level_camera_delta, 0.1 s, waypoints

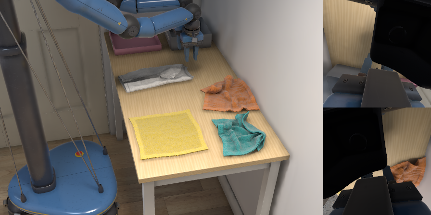R 132 972 1694, 0 100 0, 97 0 26, 30. L 102 971 1809, 1 100 1, -97 1 -26, 30. Base. Camera 1093, 0 60 80, 100 0 0

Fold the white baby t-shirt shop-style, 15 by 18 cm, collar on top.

R502501502500500501500 L501503502500500500500 B481474525
